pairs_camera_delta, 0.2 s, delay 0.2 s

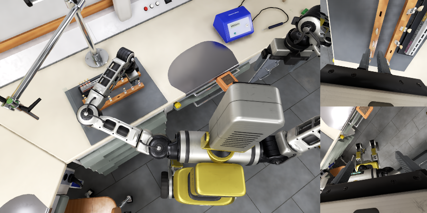R 398 -137 723, 0 40 92, 100 3 -1, 110. L -148 -130 1067, 0 40 92, -53 -78 34, 20. Base. Camera 1033, 0 -40 -92

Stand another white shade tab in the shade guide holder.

R: position x=+0 y=+0 z=+0 | L: position x=+0 y=+8 z=+18 rotation rx=-0.1 ry=+0.2 rz=+0.0 | base forward=+0 left=+0 turn_left=+0.0
